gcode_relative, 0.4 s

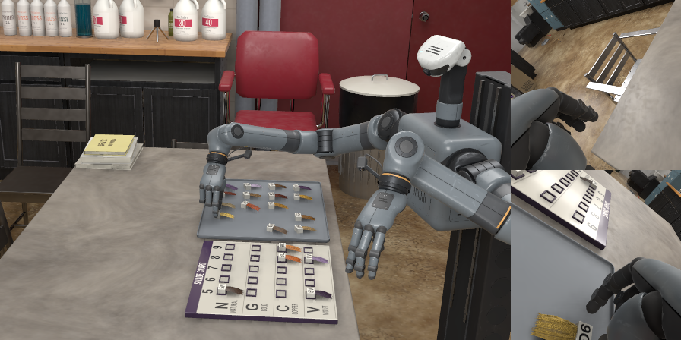R 603 -330 791, 2 3 -100, 46 89 4, 22, tips 16 20 124, 26 73 125, 6 44 75, -13 40 67. L 434 442 1003, 0 0 -100, -71 -70 0, 96, tips 17 13 122, 29 -106 123, 6 -107 125, -18 -107 121. Base. Camera 944 1599 1633, -22 -91 -34, -97 22 2

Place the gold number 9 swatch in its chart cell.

T1 G91 G1 X0.1 Y-0.4 Z-6.8 A0.0 B0.0 C0.0 S0.0
T1 M100 (thumb) 0.3 10.3 -1.9
T1 M100 (index) -1.4 -10.1 -1.7
T1 M100 (middle) 0.0 -0.1 -0.9
T1 M100 (ring) 0.0 0.0 -2.1
